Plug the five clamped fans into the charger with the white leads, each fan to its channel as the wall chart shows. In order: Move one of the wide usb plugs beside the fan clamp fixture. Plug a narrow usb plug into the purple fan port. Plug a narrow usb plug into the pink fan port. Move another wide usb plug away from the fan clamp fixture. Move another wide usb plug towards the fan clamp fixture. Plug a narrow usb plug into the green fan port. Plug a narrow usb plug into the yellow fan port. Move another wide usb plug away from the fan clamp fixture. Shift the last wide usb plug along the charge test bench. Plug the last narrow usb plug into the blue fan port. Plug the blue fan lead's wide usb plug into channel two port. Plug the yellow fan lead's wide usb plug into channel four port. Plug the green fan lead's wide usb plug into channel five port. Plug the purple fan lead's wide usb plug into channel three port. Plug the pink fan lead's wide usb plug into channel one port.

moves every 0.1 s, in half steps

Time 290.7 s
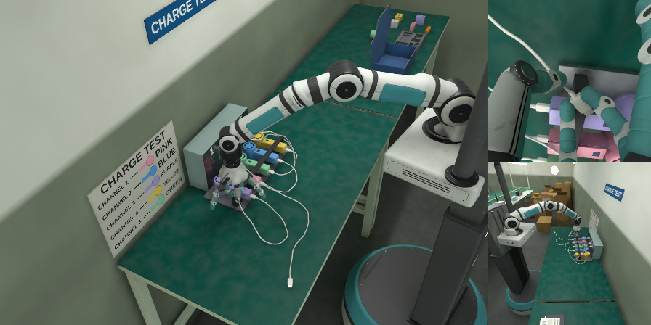C541 R469787533501600493479507598023t500482644i593470643m514514645r486515645l407470643e559675535

hold
R504504501
R504502501
R504498501
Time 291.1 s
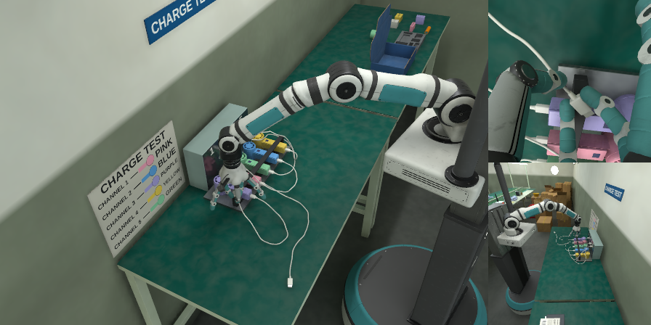C541 R469787533501600493479507598023t500482644i593470643m514514645r486515645l407470643e558676535

R504494499
R504490499
R504484501
R504478501t500501500r504499499
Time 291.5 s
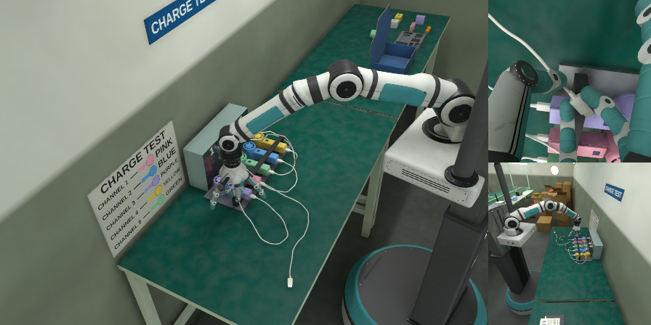C541 R469786533502600493479507598023t500482644i593470643m514514645r486515646l407470643e559674535

R502478501
R503484499
Rm496499499
Rt500496503i515495490m499504502r502502501l487496492
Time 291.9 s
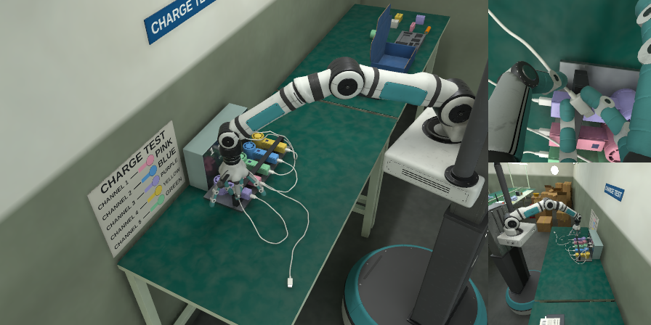C541 R469783533502600493479507598023t500482644i593470643m514514645r486515646l407470643e559673535

Rm498504502r502503501
Rt500497502i513496491m498505502r503503501l488496491
Ri508498494m497503500l493497494
Ri506498495
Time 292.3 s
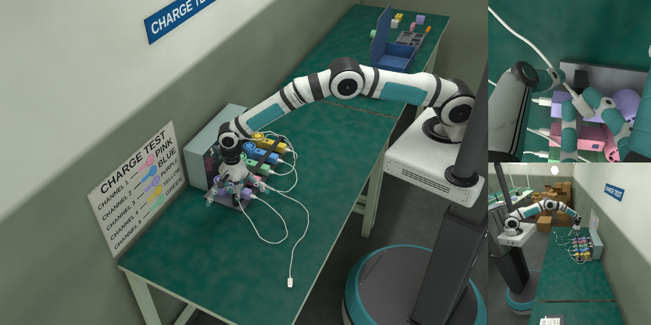C541 R469783533502600493479507598030t500479647i608465633m515519648r485519648l394466636e559673535

Rm496501499r504500499l495498496
Rm496500499
R504496501t500502500m497499499r504498498l495499496
R508484515503490503500t500503499m496496498r504496498l497499497
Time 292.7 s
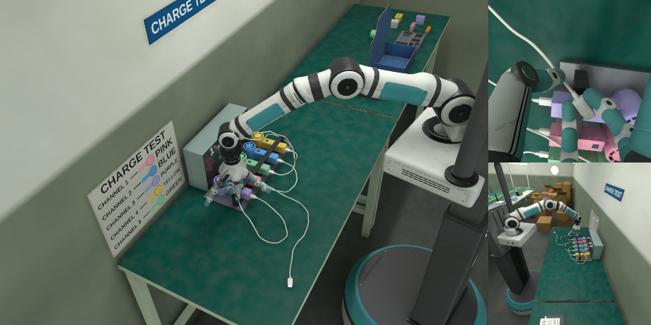C541 R470783533502600493479507598030t500479647i612463629m514519648r486519648l389464631e559673535

R514468536508478509500t500508496i496501503m494493496r506492496l501500500
R523452566512462516500t500512494i494502505m491490494r509489494l504501504
R532444592517448520500t500509495i494502505l506502505
R536452610521442519500t500494503i502499498m498502501r502503501l498500498
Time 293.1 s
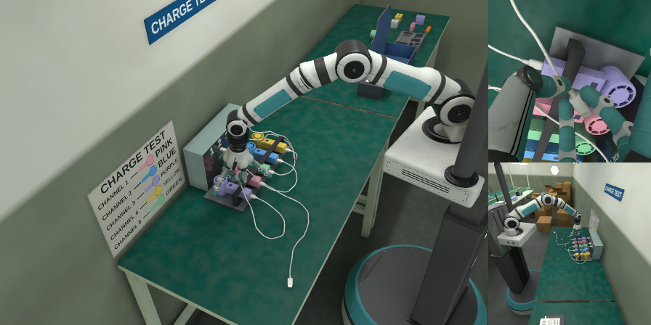C541 R473775546492600500454496589015t500490642i607465633m514512645r486511645l393465635e566658539

R538470619526442517500t500490505i505499496r502505501l495498495
R535486616525446514500t500489505r502505501l493498494
R531494608524452512500t500497502m496503501r504504501
R518500590518464508500m495502500r505502500
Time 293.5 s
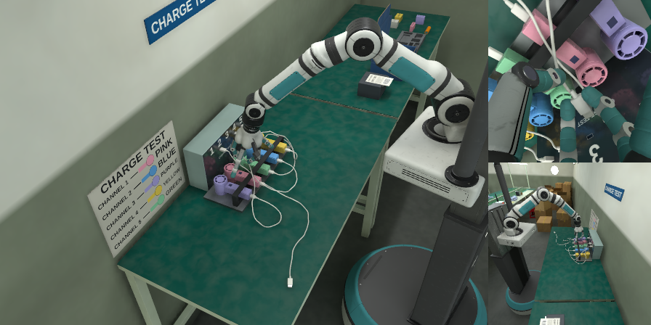C541 R480771571478597511425476562027t500479647i612464630m514516647r485516647l388464630e573648548

R504504568513478504500t500501500
R488510551508490502500m494500498r506500498
R478514543504496501500m494499498r506499498
R478514535m493499498r507499498
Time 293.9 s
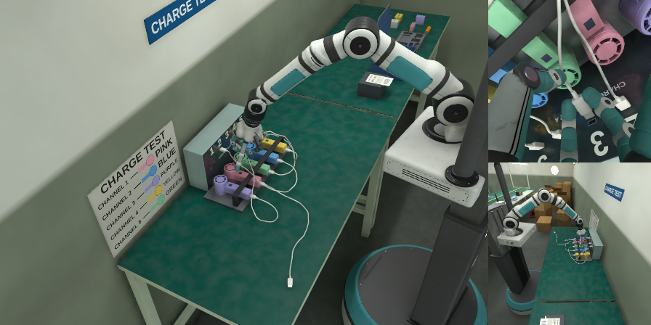C541 R477773583475596515419471551027t500480647i612464630m514518648r486518648l387464629e572651553

R483510526m493498498r507499498
R487504521r508498498
R490500520m492498497r508498497
R494500513m492497497r509498497
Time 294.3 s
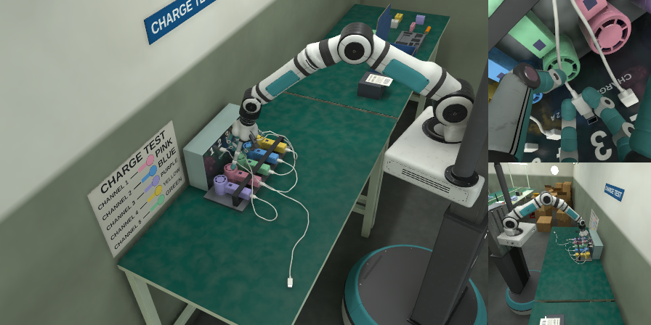C541 R474775588475596515419471551027t500480647i612464630m514518648r486517648l387464629e570656555

Rm491497497
Rm491497497r509498497
Rm490497496r510498496
hold
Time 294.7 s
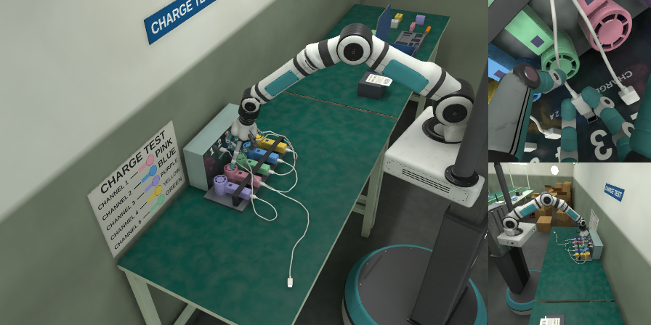C541 R473775589475596515419471551026t500480647i612464630m514517648r486517647l387464629e570656556

Rr510497496
Rm489497496r510498496
R501500503r511498496
R498502508501498503500m489497496
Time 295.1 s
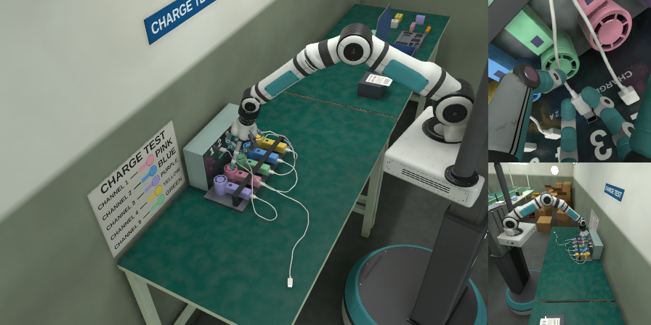C541 R473775589475596515419471551025t500480647i612464630m514516647r487516647l387464629e569657556

R497502510503498505500m488497495r512498496
R497502510504498508500
R498500508
R498498506m487498496r513498496
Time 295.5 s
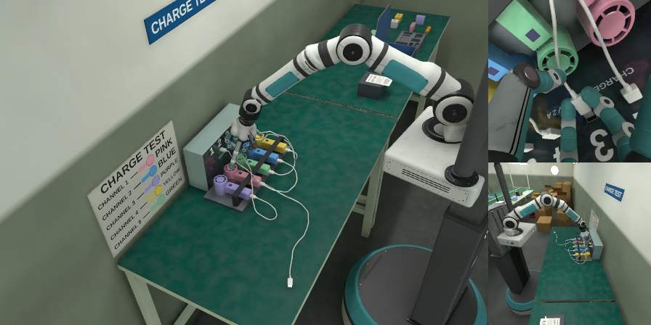C541 R472776591471594517420467549025t500480647i612464630m513516647r487516647l387464629e569657556

R497498503m487498496
R497496503m487498495
R497494503m486497495r514497496
R496494505r514497495
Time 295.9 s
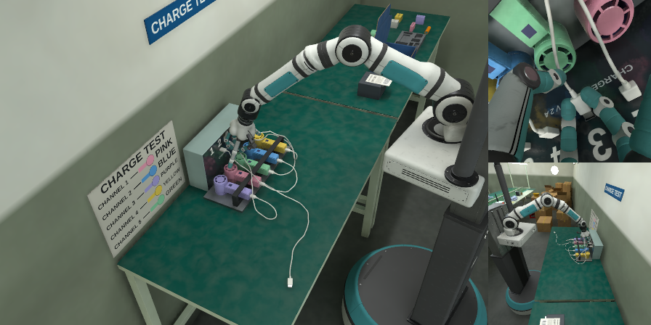C541 R471776592472594517420467549024t500480647i612464630m513515647r487516647l387464629e569658557

R496494505m486498495
Rm485499495
Rr515500495
hold
Rm484501495
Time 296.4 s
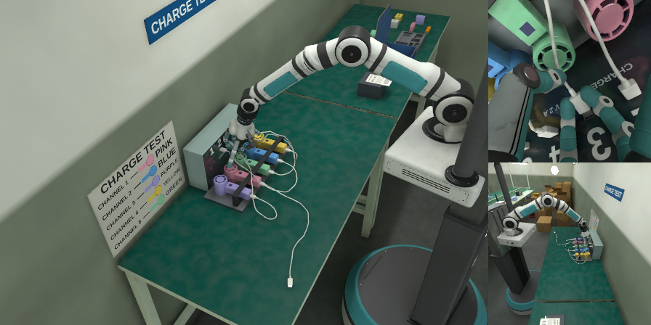C541 R470776592472594516419467549023t500480647i612464630m513514646r487514647l387464629e569659557

R501494503r515501495
R501492503501500503500m483502495r516501495
R501490503
R502488501501500503500r516502495
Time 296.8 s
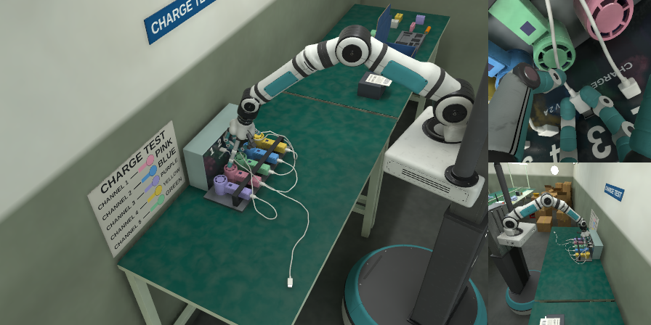C541 R470776592471594517420467549023t500480647i612464630m513514646r487514647l387464629e569658557

R501486503501500503500m482503495
R499486502r517502495
R499486502501500503500
R499486502m481504495
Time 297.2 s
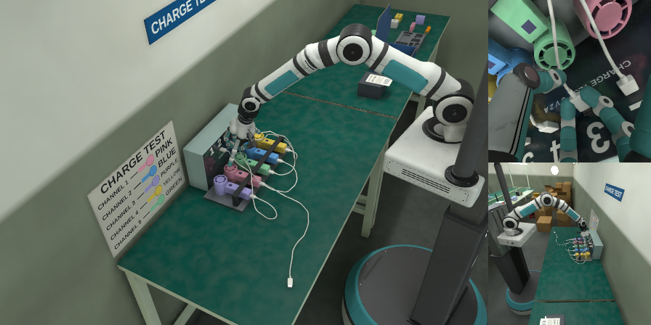C541 R471774592471594517420466549023t500481647i612464630m513514646r487514646l387464629e569657556

R497486503503500505500r518503495
R497486503
R497484503m481505495
R497484503m480505495r519503495
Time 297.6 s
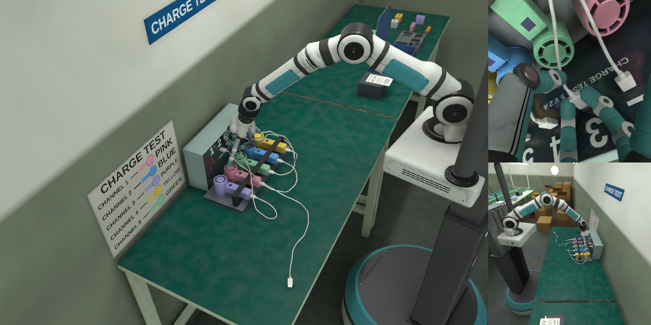C541 R471773592470594518420465549023t500481647i612464630m513514646r487515647l387464629e570656556

R494486505503500505500
Rr519504495
R494490505501498503500m479505494r520504494
Rt500499500
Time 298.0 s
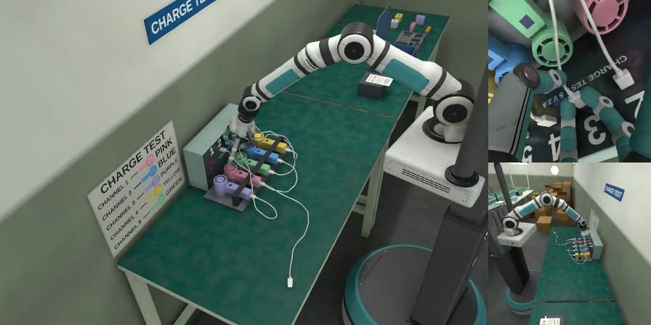C541 R470773592469593518420464548023t500481647i612464630m513515647r487515647l387464629e570656556

R494490505501500503500
Rm479506494r521504494
hold
Rm478506494
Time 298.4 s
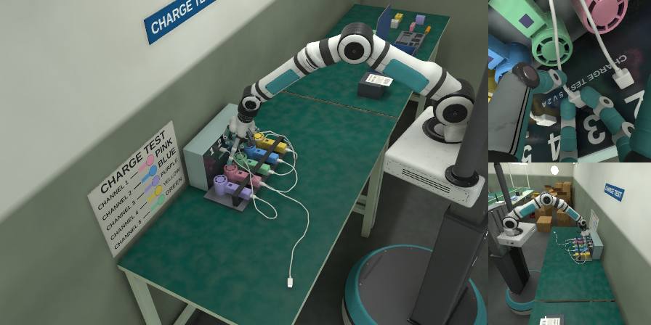C541 R470773592469593518420464548023t500481646i612464630m513515646r487515647l387464629e570656556

R496492505503500505500r522505494
R494492505505500510500m478506494r522505493
R494490505507500513500
R492490506507500513500m477507494r522505493
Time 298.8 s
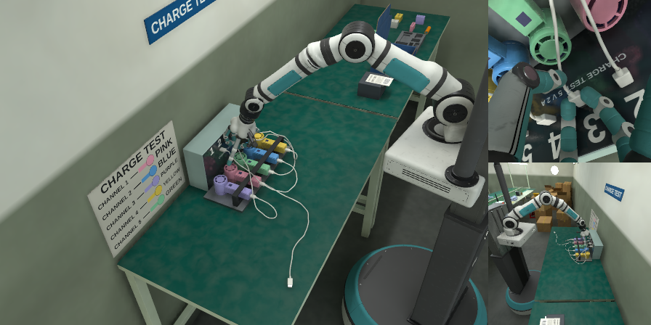C541 R470773593465591521422459547023t500481646i612464630m513515646r487515646l387464629e571655556

R492490506505500510500t500498501r523505493
R492492506503500509500
R492490506t500498502m476507494
hold
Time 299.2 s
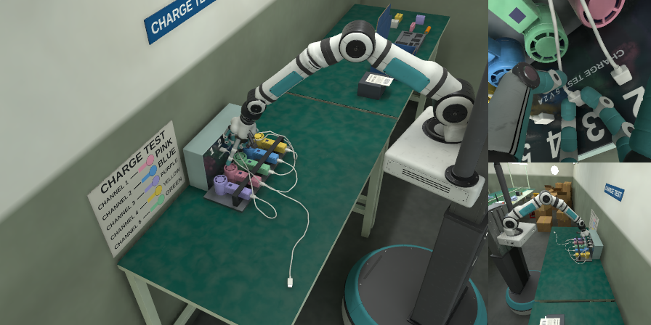C541 R469773593462590522423456546023t500482646i612464630m513516647r487515646l387464629e571654556

Rm476506493r524505493
Rt500497502
Rm475506493
hold
Rt500497501m475506492r525505493
R495492503t500493501m477510492r523508493
R497492503t500488500m479513492r521512493
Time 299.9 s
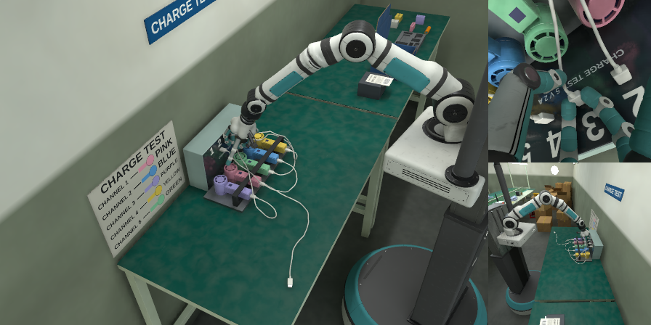C541 R469773593462590522423456546025t500480647i612464630m513516647r487516647l387464629e571654556

R499494502t500484500m482517493r518516493
R499496502t500483500m485520494r514519494
R497496501m486520495r513519495
R497494501t500499500m487519496r511517496
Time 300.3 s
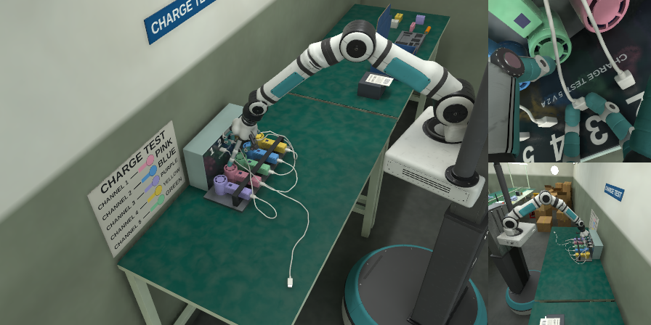C541 R470774592462590522423456546048t500461647i612464630m514525644r487525644l387464629e571654555

R496492501501500503500t500504499m488517497r511516497
R495492503t500505500m488516498r512515498
R495492503t500503500m490514500r511514499
R497492501m491512500r511512500
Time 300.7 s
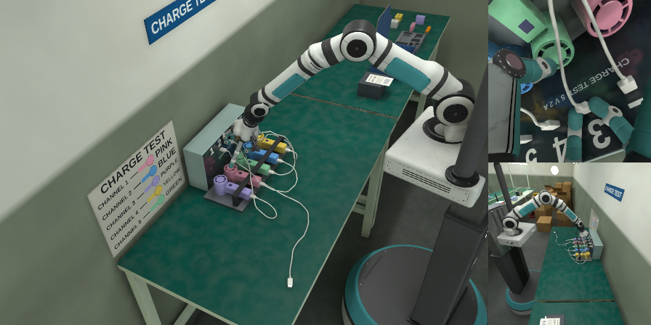C541 R471775592461589523423455546053t500465647i612464630m514531643r487532644l387464629e571654555

R500494500m491511501r510511500
R502494501m492509501r509509501
R504490499497500495500m493507501r508506500
R508484496493500487500t500501500m497506501r501504501
